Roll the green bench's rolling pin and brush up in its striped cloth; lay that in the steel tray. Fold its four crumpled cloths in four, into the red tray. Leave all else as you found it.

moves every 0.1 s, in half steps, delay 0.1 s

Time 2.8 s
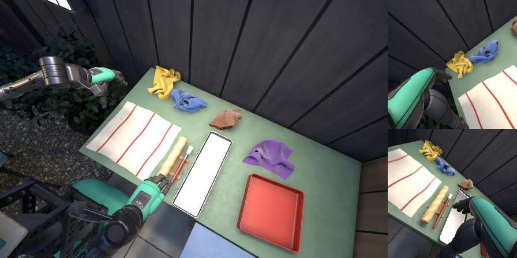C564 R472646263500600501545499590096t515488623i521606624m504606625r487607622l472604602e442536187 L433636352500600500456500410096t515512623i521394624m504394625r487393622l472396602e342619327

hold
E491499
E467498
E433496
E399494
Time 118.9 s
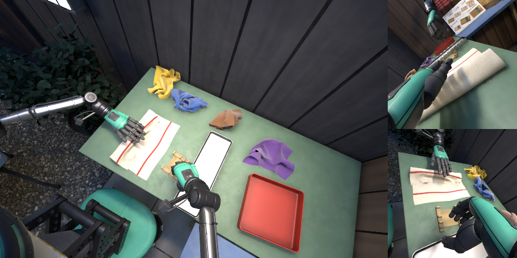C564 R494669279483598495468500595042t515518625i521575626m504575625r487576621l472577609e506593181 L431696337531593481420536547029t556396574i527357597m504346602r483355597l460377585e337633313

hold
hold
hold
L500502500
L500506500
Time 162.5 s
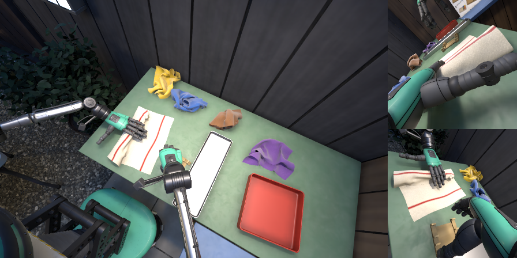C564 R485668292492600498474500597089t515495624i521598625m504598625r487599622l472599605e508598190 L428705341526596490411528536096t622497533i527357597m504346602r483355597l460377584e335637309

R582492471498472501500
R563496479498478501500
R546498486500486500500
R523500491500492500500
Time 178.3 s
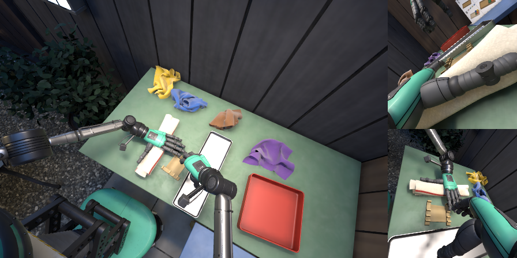C564 R505666285492600496453500588089t515495624i521598625m504598625r487599622l472599605e508596188 L476707321539591486415541532096t622496534i527357597m504346602r483355597l460377585e385627295

L494482499501500504500t437410537
L493472497500500507500t409432526
L488460501501498509500t427465513
L485452503502494511500t457488503
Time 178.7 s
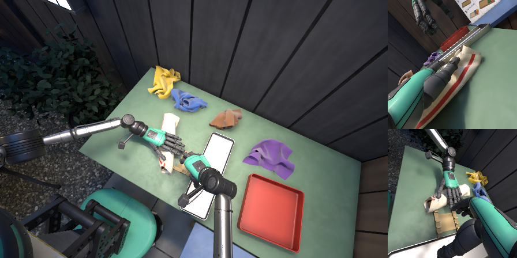C564 R505666285492600496453500588089t515495624i521598625m504598625r487599622l472599605e508596188 L475702321535593486413538533032t555399579i527357597m504346602r483355597l460377585e375635297

L472446509502488511500t496498498
L459440514502484511500t510500498
L441434520502482511500t511500498e408486550
L432432524501480512500t512502498
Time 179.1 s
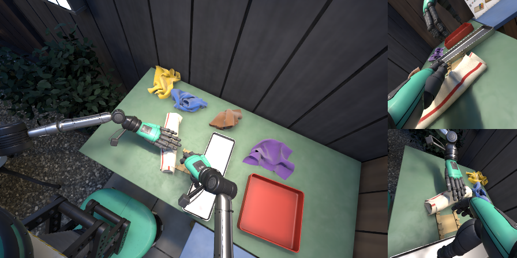C564 R505666285492600496453500588089t515495624i521598625m504598625r487599622l472599605e508596188 L468691324529595492408530525028t541394578i527357597m504346602r483355597l460377585e360637305

L428434529501480512500t510502498
L429440531501480512500t507501498
L433444533500476507500t506501498
L438450533499472506500
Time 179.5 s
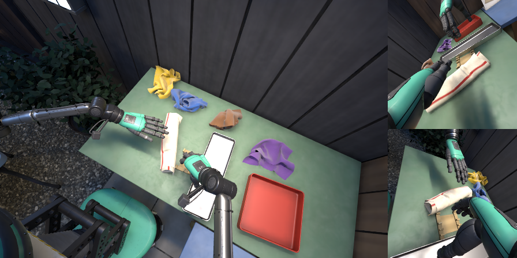C564 R505666285492600496453500588089t515495624i521598625m504598625r487599622l472599605e508596188 L455679330523597497404523514029t552396576i527357597m504346602r483355597l460377585e341632313

L439456532498468504500t502500499
L441458530498466504500
L442462532499466503500
L442462532499466503500
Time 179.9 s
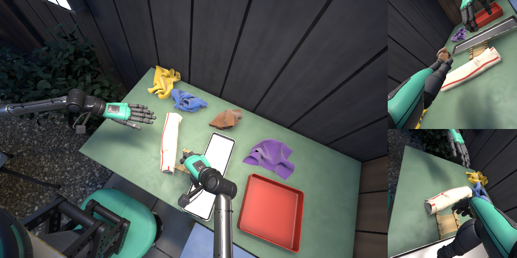C564 R505666285492600496453500588089t515495624i521598625m504598625r487599622l472599605e508596188 L441669337520598501403520489030t556396575i527357597m504346602r483355597l460377585e327628315

L441466535499466503500t501500500
L441470535499466503500
L448474533499470503500t499500500
L457480529499474503500t497499500e470482499
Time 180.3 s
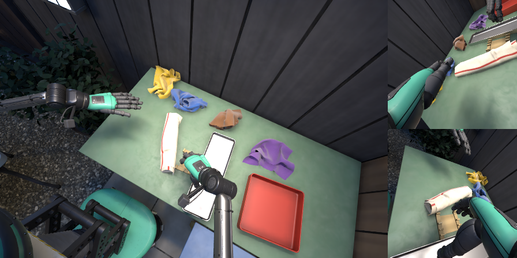C564 R505666285492600496453500588089t515495624i521598625m504598625r487599622l472599605e508596188 L430663344518598506407519468030t557397575i527357597m504346602r483355597l460377585e316626314

L467486522499480503500
L477490516499486503500t499499500
L488496508498492501500t501500500
L495498503
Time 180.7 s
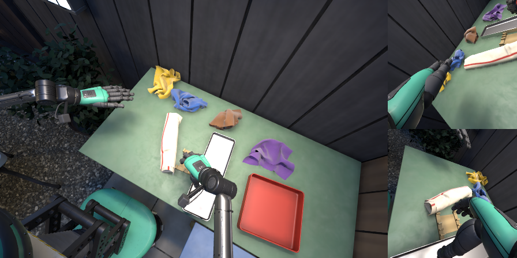C564 R505666285492600496453500588089t515495624i521598625m504598625r487599622l472599605e508596188 L422659349516598508413518453029t555396575i527357597m504346602r483355597l460377585e311623313

Lt499500500
Lt500500499
Rt500498500i500503500m500503500r500503500l500502499 Lt501500500
R496500508500496500500
